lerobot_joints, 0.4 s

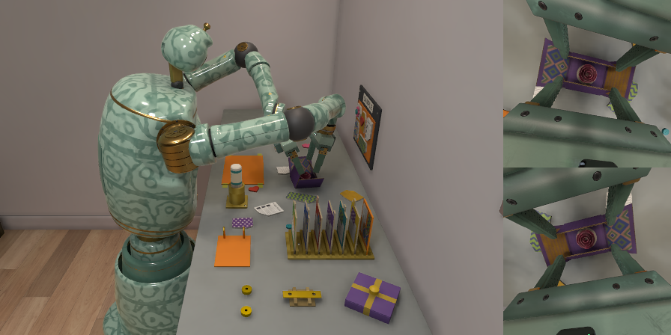R joints 116 10 -109 65 -95 105 -156, 572 -53 74, -23 2 -97, 12 99 0, 86. L joints 133 0 -119 102 105 -68 115, 517 -46 72, 40 -5 -91, -11 -99 1, 86. Torso joints 193. Base. Camera 72 -1185 713, 21 86 -47, 97 -24 -1
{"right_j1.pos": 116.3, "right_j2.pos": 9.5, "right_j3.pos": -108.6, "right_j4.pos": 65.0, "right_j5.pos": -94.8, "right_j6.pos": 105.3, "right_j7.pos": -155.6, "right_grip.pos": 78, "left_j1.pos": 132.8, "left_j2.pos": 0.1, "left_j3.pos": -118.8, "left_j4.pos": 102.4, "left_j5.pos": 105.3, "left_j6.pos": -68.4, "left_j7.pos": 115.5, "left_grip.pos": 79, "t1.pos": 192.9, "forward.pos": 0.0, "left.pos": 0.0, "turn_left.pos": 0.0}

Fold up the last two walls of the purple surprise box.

{"right_j1.pos": 116.2, "right_j2.pos": 9.2, "right_j3.pos": -108.8, "right_j4.pos": 64.6, "right_j5.pos": -95.1, "right_j6.pos": 105.1, "right_j7.pos": -155.5, "right_grip.pos": 91, "left_j1.pos": 132.5, "left_j2.pos": -0.4, "left_j3.pos": -119.4, "left_j4.pos": 102.4, "left_j5.pos": 103.7, "left_j6.pos": -68.1, "left_j7.pos": 116.4, "left_grip.pos": 91, "t1.pos": 192.7, "forward.pos": 0.2, "left.pos": 0.2, "turn_left.pos": 0.0}
